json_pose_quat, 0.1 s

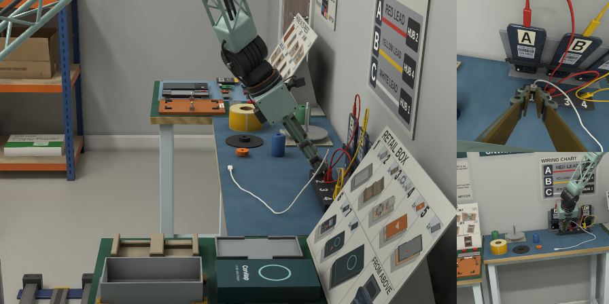R 809 588 59, 57 -2 -82, -1 -100 1, 15. Camera 446 -1164 738, 7 93 -35, 100 -7 2
{"arm": {"position": [0.809, 0.588, 0.059], "rotation": [0.008, 0.954, -0.004, 0.298], "gripper": 0.015}}

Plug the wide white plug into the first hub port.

{"arm": {"position": [0.808, 0.587, 0.059], "rotation": [0.008, 0.955, -0.003, 0.298], "gripper": 0.026}}
